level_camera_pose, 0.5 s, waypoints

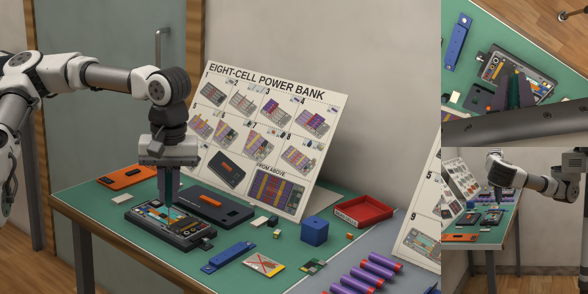R -86 513 992, 0 100 0, -100 0 -4, 14. Base. Camera 1466, 1 38 92, 100 -3 0
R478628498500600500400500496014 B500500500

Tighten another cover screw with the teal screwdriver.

R478629498500600500458499591000 B499500500
